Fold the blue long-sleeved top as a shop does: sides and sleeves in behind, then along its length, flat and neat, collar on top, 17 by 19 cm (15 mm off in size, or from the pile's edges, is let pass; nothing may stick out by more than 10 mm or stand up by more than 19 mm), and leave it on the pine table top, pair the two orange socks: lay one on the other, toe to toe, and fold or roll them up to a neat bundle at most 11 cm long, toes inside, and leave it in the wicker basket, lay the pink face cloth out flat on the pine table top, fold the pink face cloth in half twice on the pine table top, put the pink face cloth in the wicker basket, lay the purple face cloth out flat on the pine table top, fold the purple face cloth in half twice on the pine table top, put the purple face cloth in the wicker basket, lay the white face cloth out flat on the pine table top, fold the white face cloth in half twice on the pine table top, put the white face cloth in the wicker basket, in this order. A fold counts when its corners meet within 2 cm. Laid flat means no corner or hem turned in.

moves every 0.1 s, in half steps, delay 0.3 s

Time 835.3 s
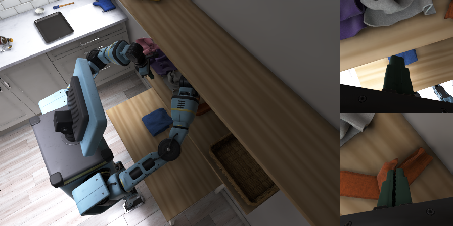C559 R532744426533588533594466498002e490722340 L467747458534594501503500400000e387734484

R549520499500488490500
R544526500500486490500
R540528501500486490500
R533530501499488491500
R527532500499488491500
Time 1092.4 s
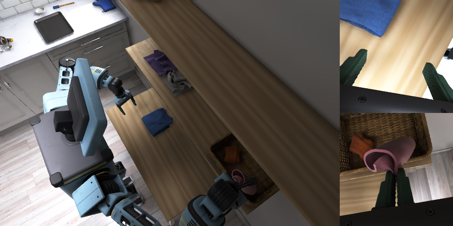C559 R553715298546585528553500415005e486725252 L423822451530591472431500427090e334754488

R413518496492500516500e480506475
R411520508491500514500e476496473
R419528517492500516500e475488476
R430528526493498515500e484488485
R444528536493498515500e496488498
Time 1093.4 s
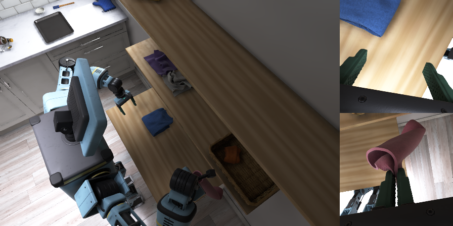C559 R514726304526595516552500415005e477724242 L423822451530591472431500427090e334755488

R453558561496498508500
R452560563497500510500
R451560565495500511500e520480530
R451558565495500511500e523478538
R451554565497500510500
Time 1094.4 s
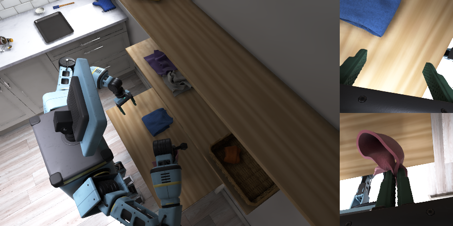C559 R488757338509599505552500415005e487718258 L423822451530591472431500427090e334754488

R454534566e519482580
R452534567500500503500e517486584
R452534567498500504500e513488589
R452534570
R452532570501500504500
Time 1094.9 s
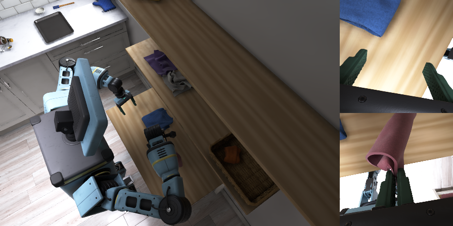C559 R476767355505600503553500415005e494712280 L423822451530591472431500427090e334755488

R451528573501500504500
R453528571
R451526573500500503500e485500595
R453522569e482500587
R471514541e488504551
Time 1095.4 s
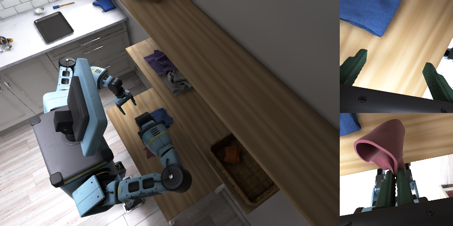C559 R461777376501600501552500415005e496711306 L423822451530591472431500427090e334755488

R491506511501498502500e498504514
hold
hold
hold
hold
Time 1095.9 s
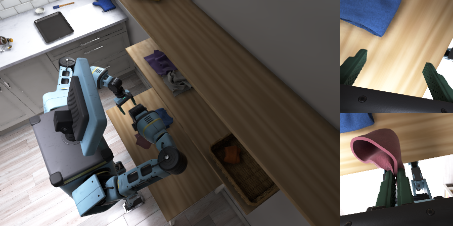C559 R453781388500600500553500415005e493711323 L423822451530591472431500427090e334754488

R501500502
R501500502
hold
hold
hold
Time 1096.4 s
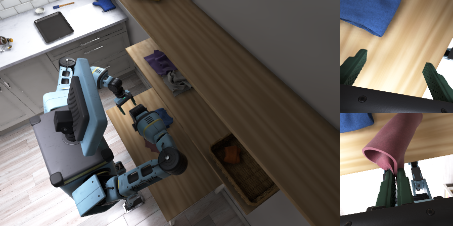C559 R454781388500600500553500415005e493711323 L423822451530591472431500427090e334755488

hold
hold
hold
hold
hold
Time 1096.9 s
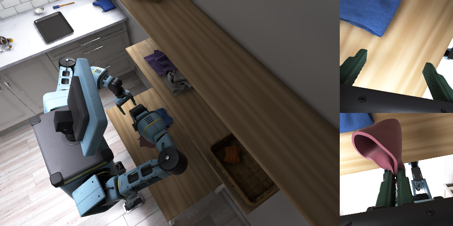C559 R454781388500600500553500415005e493711323 L423822451530591472431500427090e334755488

hold
hold
hold
hold
hold
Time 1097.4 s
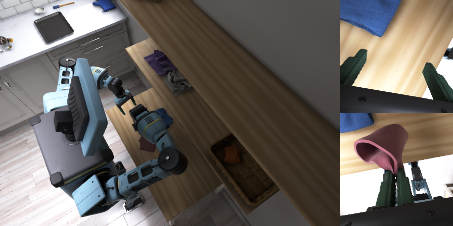C559 R454781388500600500553500415005e493711323 L423822451530591472431500427090e334755488

hold
hold
hold
hold
hold
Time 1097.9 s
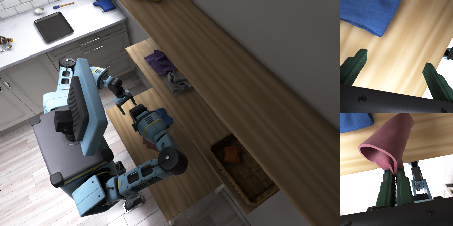C559 R454781388500600500553500415005e493711323 L423822451530591472431500427090e334755488

hold
hold
hold
hold
hold
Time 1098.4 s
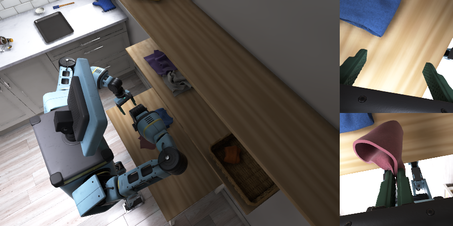C559 R454781388500600500553500415005e493711323 L423822451530591472431500427090e334755488

hold
hold
hold
hold
hold
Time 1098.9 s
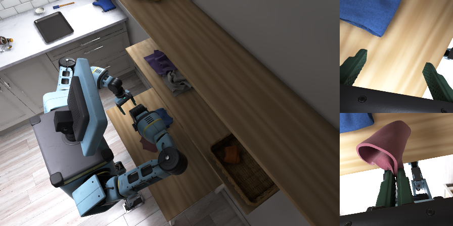C559 R454781388500600500553500415005e493711323 L423822451530591472431500427090e334755488

hold
hold
hold
hold
hold
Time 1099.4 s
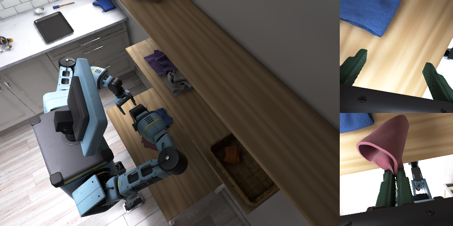C559 R454781388500600500553500415005e493711323 L423822451530591472431500427090e334755488

hold
hold
hold
hold
hold
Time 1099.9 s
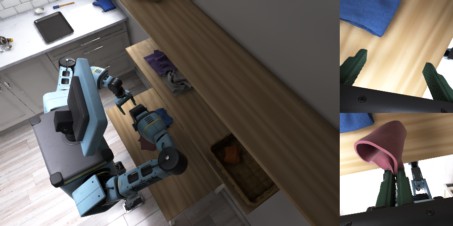C559 R454781388500600500553500415005e493711323 L423822451530591472431500427090e334755488

hold
hold
hold
hold
hold
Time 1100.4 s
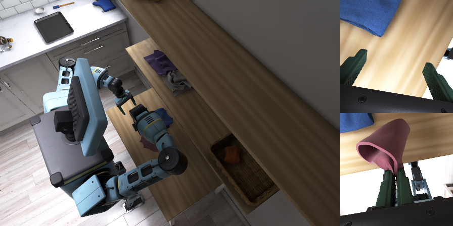C559 R454781388500600500553500415005e493711323 L423822451530591472431500427090e334755488

hold
hold
hold
hold
hold
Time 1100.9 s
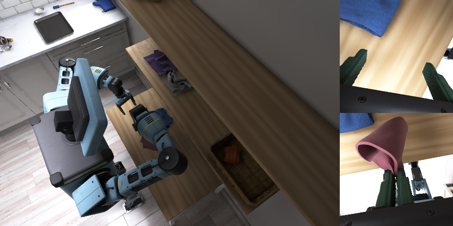C559 R454781388500600500553500415005e493711323 L423822451530591472431500427090e334755488

hold
hold
hold
hold
hold
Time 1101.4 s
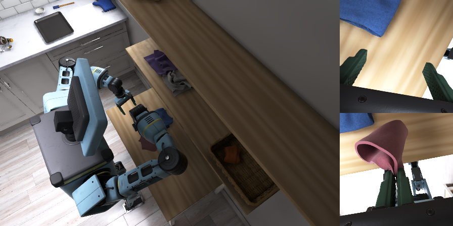C559 R454781388500600500553500415005e493711323 L423822451530591472431500427090e334755488

hold
hold
hold
hold
hold
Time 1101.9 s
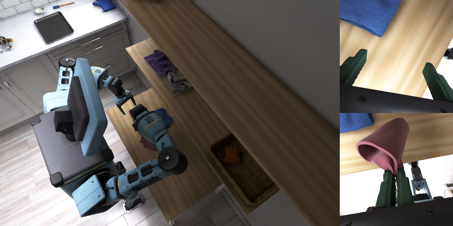C559 R454781388500600500553500415005e493711323 L423822451530591472431500427090e334755488

hold
hold
hold
hold
hold
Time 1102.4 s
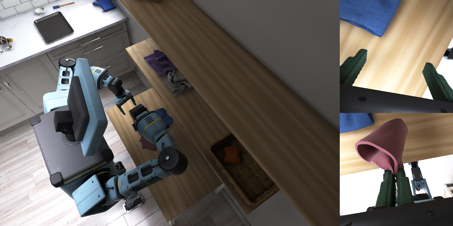C559 R454781388500600500553500415005e493711323 L423822451530591472431500427090e334755488

hold
hold
hold
hold
hold
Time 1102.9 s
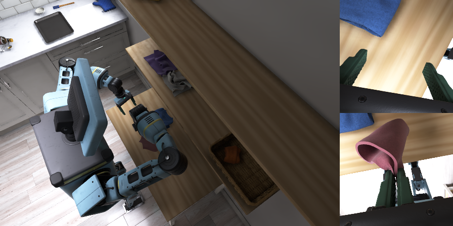C559 R454781388500600500553500415005e493711323 L423822451530591472431500427090e334755488

hold
hold
hold
hold
hold
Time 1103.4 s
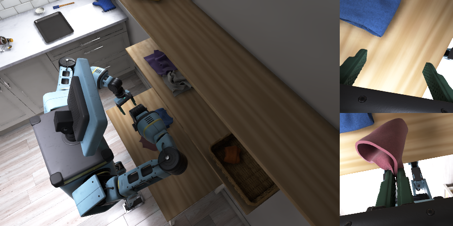C559 R454781388500600500553500415005e493711323 L423822451530591472431500427090e334755488

hold
hold
hold
hold
hold
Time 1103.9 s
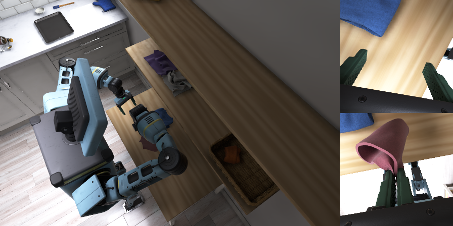C559 R454781388500600500553500415005e493711323 L423822451530591472431500427090e334755488

hold
hold
R500522493501500502500
R499542486502500503500
R501546482505500504500
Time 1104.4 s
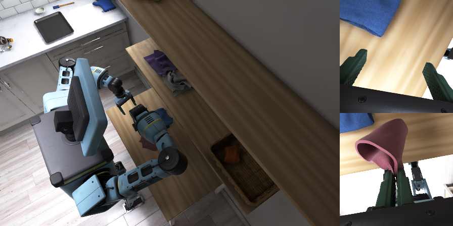C559 R454781388500600500553500415005e493711323 L423822451530591472431500427090e334755488

R505538479505500504500
R506530474505500504500
R508524470508500504500
R512520466508500504500
R515518462509500506500
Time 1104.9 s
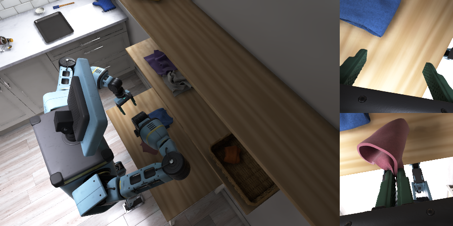C559 R454790384498600503553504415005e496717320 L423822451530591472431500427090e334755488

R513520461509500506500
R513524461508500504500e508518440
R515528459508500504500e504520438
R517528458508500504500
R515532457508500507500
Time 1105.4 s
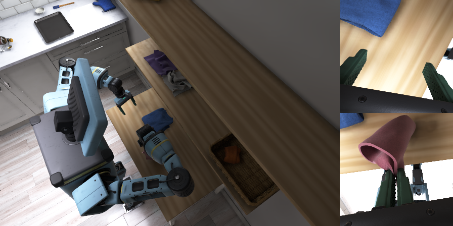C559 R458797373493599511553513416005e500723305 L423822451530591472431500427090e334755488

R515534457508502507500
R515534457508500504500
R515534457508500504500
R514534458509500506500
R515536459508500504500
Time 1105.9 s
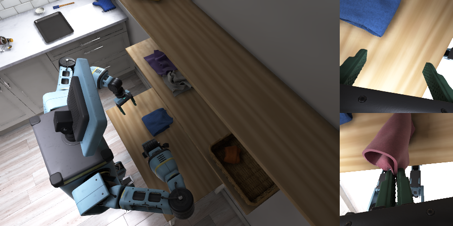C559 R462805361488598518551522417005e501730287 L423822451530591472431500427090e334754488

R513538461508500504500
R513540461508500504500
R513540461508500504500e473518446
R513542463508502504500e473516453
R513542463507502502500e471520454
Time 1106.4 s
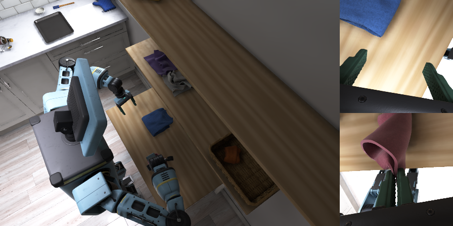C559 R466816350484595526551530419005e496739267 L423822451530591472431500427090e334754488

R511542465505500504500e469530454
R511544465506500505500e467532455
R511544465508500504500
R509542469508500504500
R510538473508500504500
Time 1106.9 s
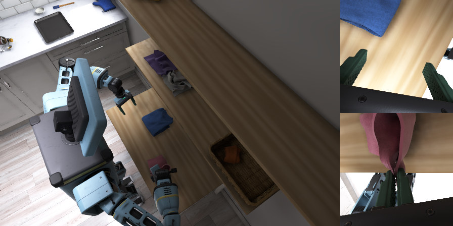C559 R469827340480593531549537421005e489746253 L423822451530591472431500427090e334754488

R508540474505500504500
R508538477504502502500
R508538477505502504500
R508538477505500504500
R507536480506500501500
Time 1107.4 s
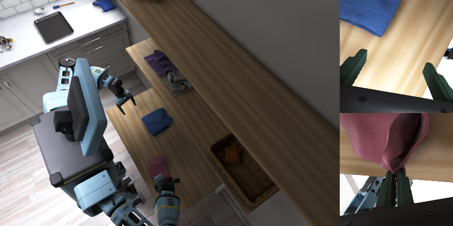C559 R472839331477590537547544424005e482750245 L423822451530591472431500427090e334754488

R506536481506500501500
R504536482505500504500
R505534484505500504500e496516498
R503520490
R500506497
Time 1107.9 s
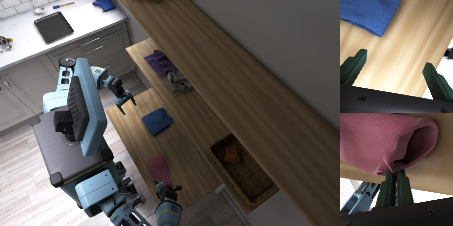C559 R474849326475588541546548426005e481753244 L423822451530591472431500427090e334754488

hold
R500500500
R500500500500500500510
R502500499500500500504
R502500496500500500506
R504500495
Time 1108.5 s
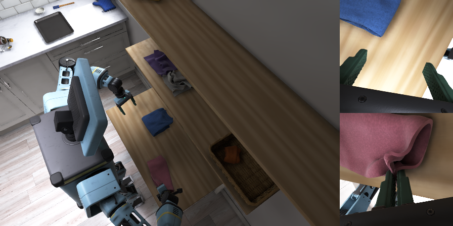C559 R474853324474587543546550427005e480755243 L423822451530591472431500427090e334755488

R502500493500500500513
R504500492
R505500494500500500507
R504502495
R504502495
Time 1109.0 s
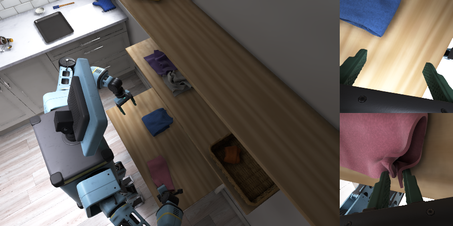C559 R475853323474587542546550426023e480754243 L423822451530591472431500427090e334755488

hold
hold
hold
R502482493499496498500 L516500461504502505487
R508464487496492495503 L533502424508504507474
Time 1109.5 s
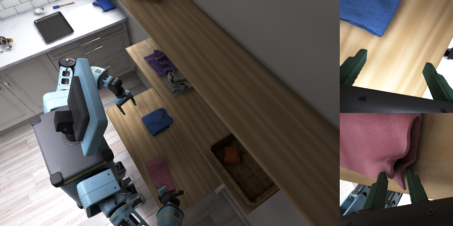C559 R476853321474587542546550427030e479754242 L423822451530591472431500427090e334755488

R509462486496492491500 L540502412509506509500e602526507
R507464490496492491500 L536502417507506510483
R505470494497486492500 L532500425506504505500
R502476496499478491500 L528502430506504505500
R502478499499472488500 L527502436
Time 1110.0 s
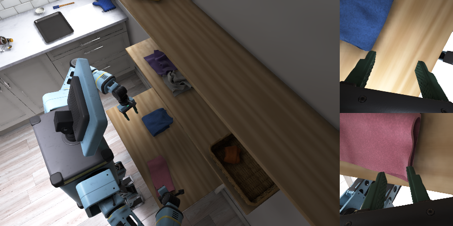C559 R477846319476589539552546428033e476752238 L429822435524594475429499430058e348759490

R502480499499470488500 L528502437502502503495
R500482500497470490500 L527502438502502503500
R503482500499468488500 L527502438504502502500
R504482502499468488500 L525504442504502502500e574508469
R504482502499470488500 L525504442502502503495
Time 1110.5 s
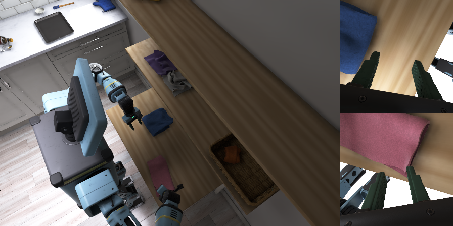C559 R478840318476592532571539442033e474750237 L437823416518596479427499432053e373766486

R504482502499468488500 L526504444502502503500
R504484502500468490500 L524504445505502504497
R505486504500468490500 L521504447
R505486504499468488500 L521504450502502503500
R505486506499470488500 L520506453502502503500
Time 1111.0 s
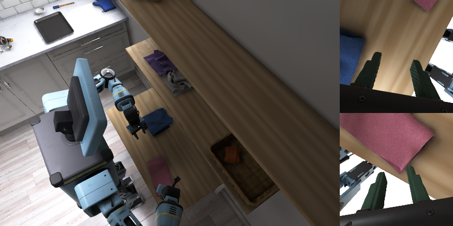C559 R479835318478595524589529466033e475749238 L444824400515597482426499433045e393769477

R505488506499470488500 L520506453504502502495
R506490508499468488500 L518506457504502502500
R507490510499468488500 L518506460504502502497
R507492510499468488500 L516508464502502503500
R505494511499470488500 L514508465502502503500
